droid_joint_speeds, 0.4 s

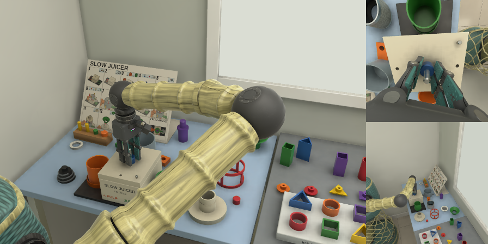R joints 124 37 63 117 -68 -74 1, 630 -81 149, 0 0 -100, -94 34 0, 29. Torso joints 504. Base. Camera -293 -594 926, 80 28 -53, 32 -95 -1

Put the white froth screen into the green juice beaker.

[0.00, 0.00, 0.00, 0.00, 0.00, 0.00, 0.00, 0.62, 0.000, 0.000, 0.000, 0.000]
